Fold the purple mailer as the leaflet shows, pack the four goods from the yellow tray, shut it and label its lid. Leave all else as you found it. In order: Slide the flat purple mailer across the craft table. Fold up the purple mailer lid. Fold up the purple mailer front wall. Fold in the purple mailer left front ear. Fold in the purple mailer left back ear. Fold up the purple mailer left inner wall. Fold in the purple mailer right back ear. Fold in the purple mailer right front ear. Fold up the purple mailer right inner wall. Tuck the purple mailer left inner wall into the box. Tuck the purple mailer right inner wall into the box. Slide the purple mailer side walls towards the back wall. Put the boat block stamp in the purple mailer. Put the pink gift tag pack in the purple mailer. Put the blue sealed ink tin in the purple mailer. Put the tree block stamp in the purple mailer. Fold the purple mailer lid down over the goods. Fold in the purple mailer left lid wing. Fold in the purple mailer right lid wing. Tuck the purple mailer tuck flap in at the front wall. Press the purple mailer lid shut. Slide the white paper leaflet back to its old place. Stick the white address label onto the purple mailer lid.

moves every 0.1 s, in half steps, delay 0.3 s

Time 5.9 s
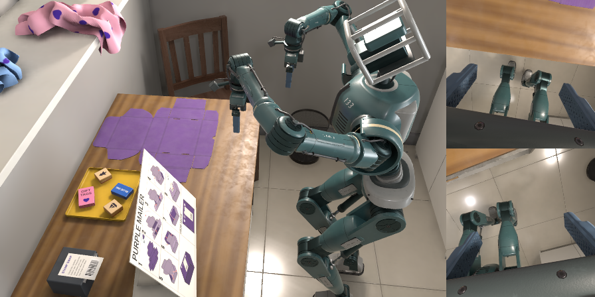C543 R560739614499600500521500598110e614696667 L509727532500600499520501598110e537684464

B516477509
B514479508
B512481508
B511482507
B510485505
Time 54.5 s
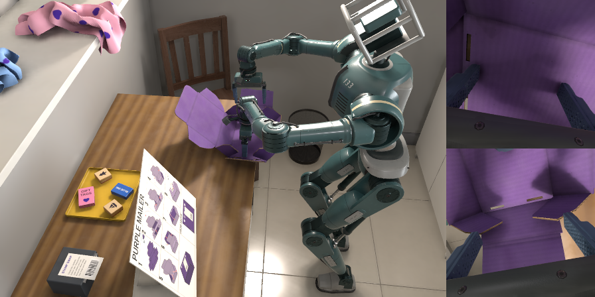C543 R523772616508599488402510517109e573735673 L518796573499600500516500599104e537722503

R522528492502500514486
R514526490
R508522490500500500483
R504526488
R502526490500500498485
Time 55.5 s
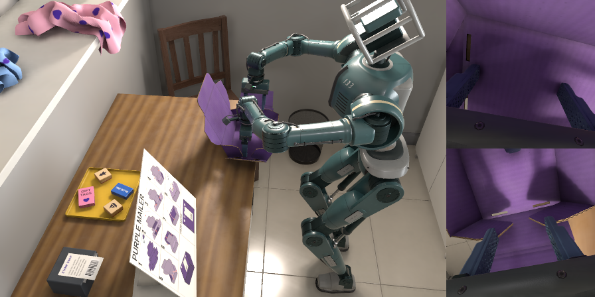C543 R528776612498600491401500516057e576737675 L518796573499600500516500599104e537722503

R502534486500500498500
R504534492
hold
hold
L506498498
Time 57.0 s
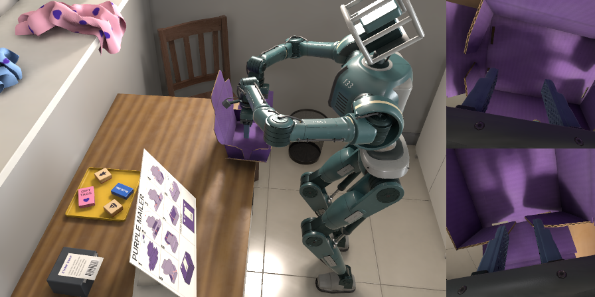C543 R527779609497599490401498516034e575739674 L519772570499600502517498599055e538710498

L485482400534496506479e571518357
L485484398536496508500e585522367
L483490396538494508487e597528379
L475514398538494508500e601536395
L467538404540494510494e597540419
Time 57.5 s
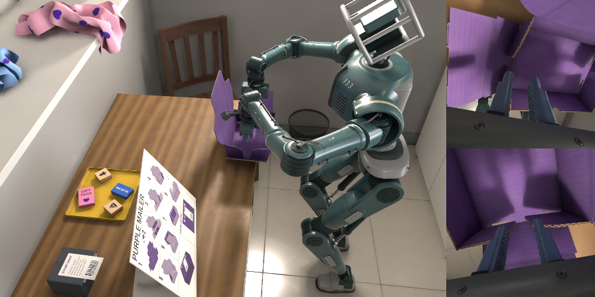C543 R527779609497599490401498516034e575739674 L516763548493596528515473595016e548711468

L465558420536494510500e578538445
L466566440532496508500e550532470
L474562492518498504500
L484552534506498502500
L492530538
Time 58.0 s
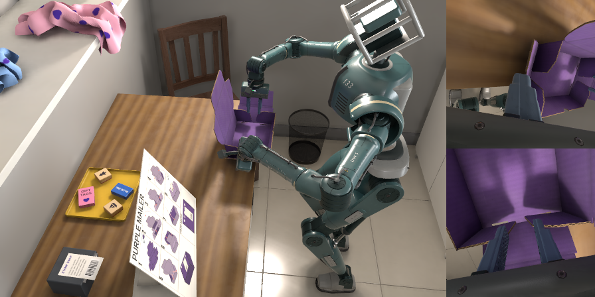C543 R527779609497599490401498516034e575739674 L509771524484579559514443581000e572720443

L498508522500500500510
L498480526500498502508
L500458548500496506514
L498450562500494508500
R506532504502502496493 L498456564500494508520
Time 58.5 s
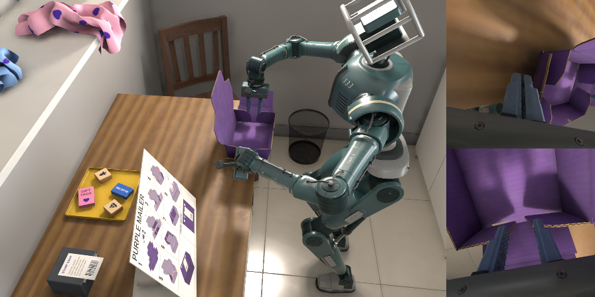C543 R527779609497599490401498516034e575739674 L507779529482575563514438577006e571724444

R506536504 L496470562498494508500
R506538504500500496487 L496488562498494508534
R506536506 L498504556498494506500
R504530504 L502512550498494506530e472496524
R506530504 L502522544496494508500
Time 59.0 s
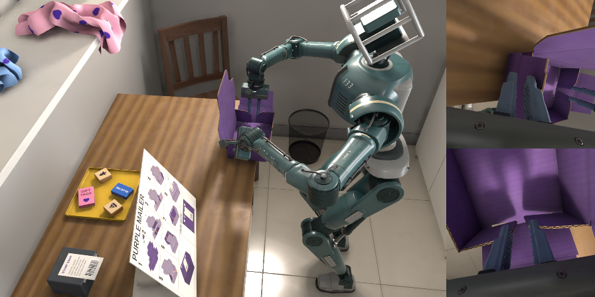C543 R527780609497599490401498517017e575739674 L507768544474574562514440579016e565722448

L502530538496494510500
L504534538496492510500
L506536536494492512504
L504544526488494512500
L504546518478496512490
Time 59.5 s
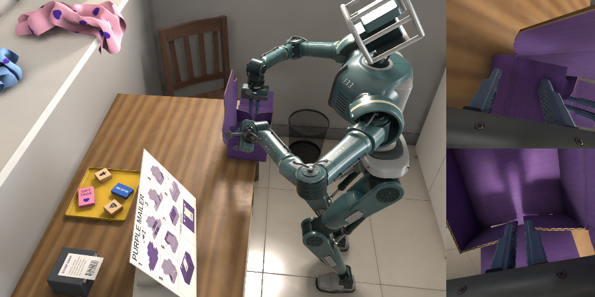C543 R527781609496599489401498516013e575739674 L508772556464573558514443581051e558722455

L502552508460498510500
R506530506502502494500 L500554500442498508487e449492572
L500554500438500506500e445484588
L498550502444500506500
L498534498464500504500
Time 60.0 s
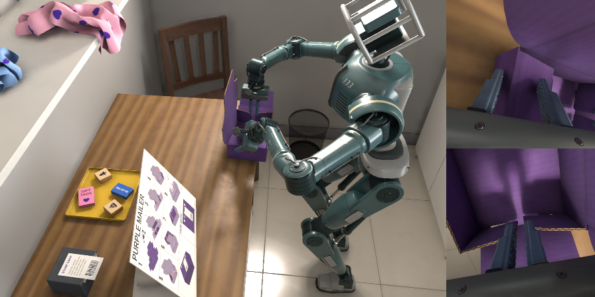C543 R527781609496599489401498516013e575739674 L509782560452578540516463591042e551727464

L498518496484500500490
L496508492494500498490
L498504494496500498490
L496504490494500498490
L496502486492500500490
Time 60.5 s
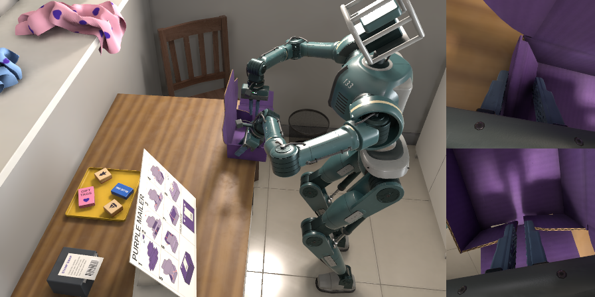C543 R527781609497599489401498516013e575740674 L509789560448584513517496598032e542725481

L496500486494500500490
L496498484496500500490
L496500484496500500490
L494502486494498500490
R504528504 L494502490494498500491
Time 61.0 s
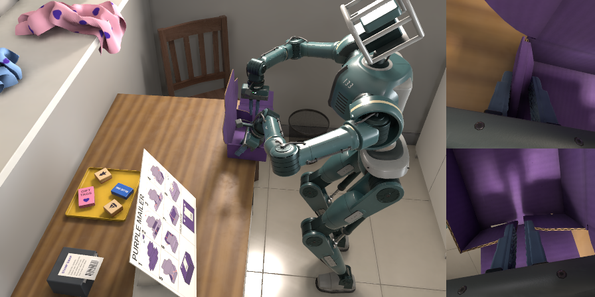C543 R527781609497599489401499516013e575740674 L509789559448584511518498598022e542724480

L494502492496500500492
hold
hold
L496520496496498500497
L496538498
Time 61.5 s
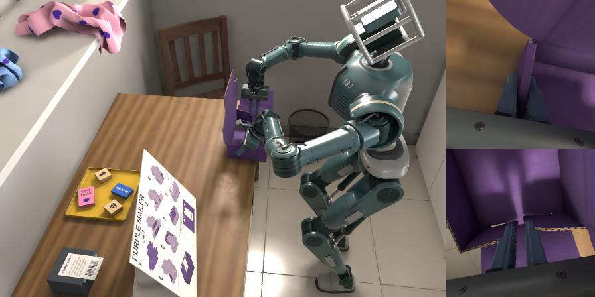C543 R527781609497599489401499516013e575740674 L509789557448585511518499598010e543724479

L496556496
L496568496498500496500
L496554496
L498540496
L498526498
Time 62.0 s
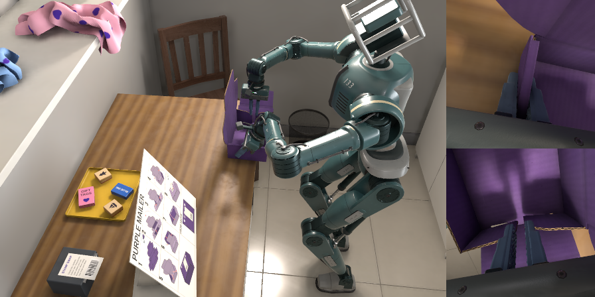C543 R527781609497599489401498516013e575740674 L508792557446584509517500599010e543726480

L498514498e498496504
L496512498e500498498
Le500500500
L496510498
hold
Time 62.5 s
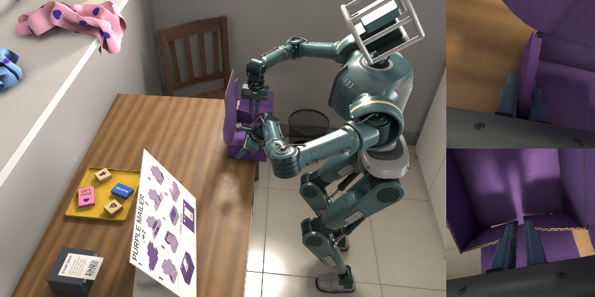C543 R527781609497599489401499516012e575740674 L509793557447585509517500599009e543727480

R504522504
R504496504
R506466508500506496500
R508448530484536492500
R508446554470570488495
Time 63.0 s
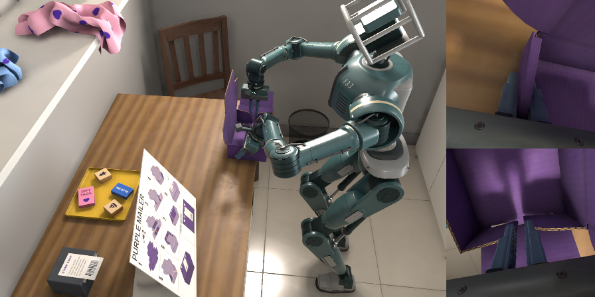C543 R527781609497599489401499516013e575740674 L509793557447585509517500599009e543726480

R510452568462588484500
R510452568460592482497
R506458568460590484500
R503468572460588484500e602474557
R499494576460588484500
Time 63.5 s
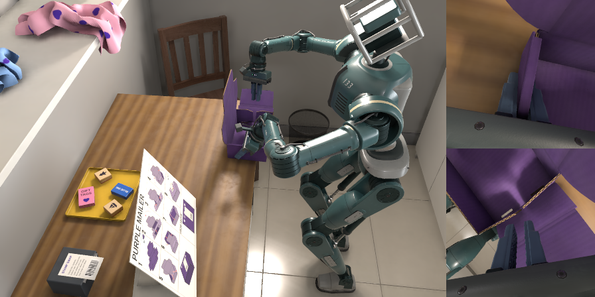C543 R530768620496595469422516561009e585737683 L508793557447585509517500598009e543726480

R495520578460588484490
R489544572464582486500
R482556558468572488500
R476558512480544492500
R476548472
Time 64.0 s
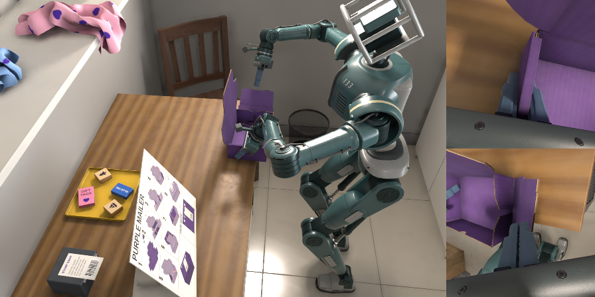C543 R530766640473581448491552585000e612732697 L508793557448585509517500598009e543726480

R482528468
R492506484502500502510
R490482478502502504509
R484462458502504508517
R480456444502506510500
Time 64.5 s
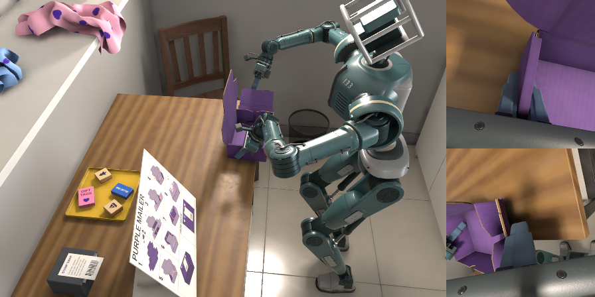C543 R525777640462576447516562577000e617733697 L508793557448585509517500598009e543726480

R480462442502508508517
R480478446502506506500
R480494450504504506518
R482506454504504506500
R486514456504504506511e468514484
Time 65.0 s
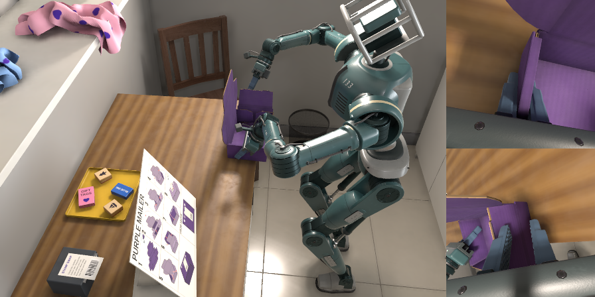C543 R521768629454574451516561578030e612735696 L508793557448585509517500598009e543726480

R490522460506506506500
R492528462506508508500
R494532462506508510500
R496536464510506510504
R498542474516506506500
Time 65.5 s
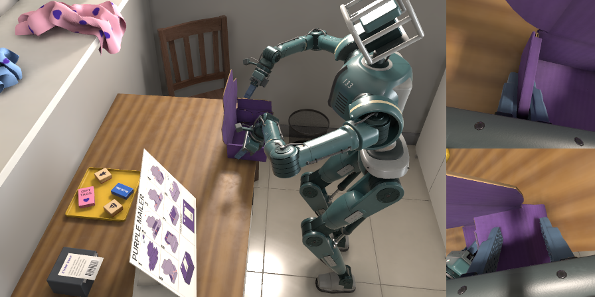C543 R517770617448574457516558580051e603740692 L508793557447585509517500598009e543726480

R498548482524504504490
R500552492542502496500
R500554500558500490489
R500550502560500488500
R500548502554500488500
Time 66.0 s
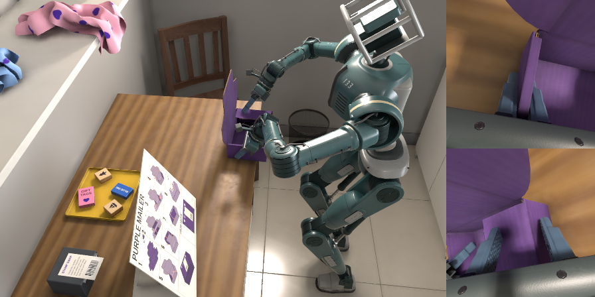C543 R516780610440575471517547587047e597747686 L508793557448585509517500598009e543726480

R500532504536500492500
R500514504516500496488e482494488
R500504508506500498500
R500500510504500498484
R500500512506500498500
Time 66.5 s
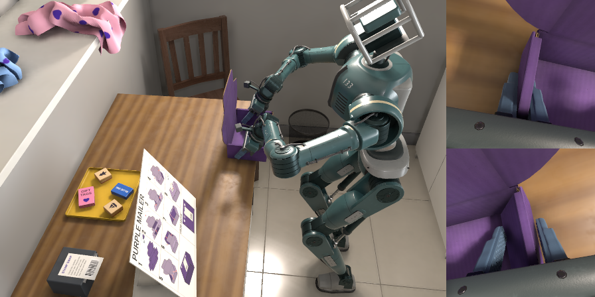C543 R516789610447585506519506598037e582751674 L508793557448585509517500598009e543726480

R500500514506500498490
R502500516506500498490
R502498520506500498490
R500500516506500498490
R498500512504502500491
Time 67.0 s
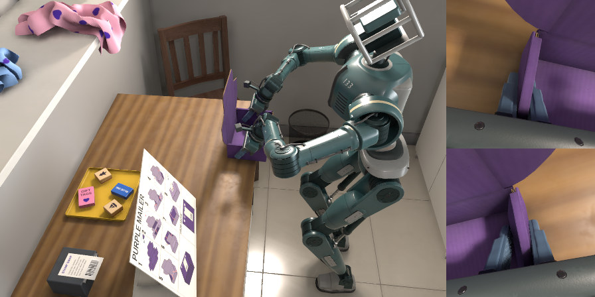C543 R517789612448585508519502598022e581749674 L508793557448585510517500598009e543726480

hold
hold
R500502506504502498495
hold
R498502504
